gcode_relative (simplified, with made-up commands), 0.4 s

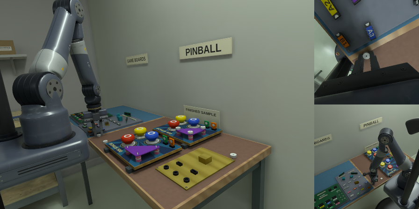R 282 188 1, 0 -1 -100, 97 -24 0, 20. Base. Camera 12 -725 312, 56 80 -21, 80 -59 -9

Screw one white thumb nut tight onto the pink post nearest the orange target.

G91 G1 X0.9 Y-3.3 Z15.3 A0.0 B0.0 C0.0 S0.0
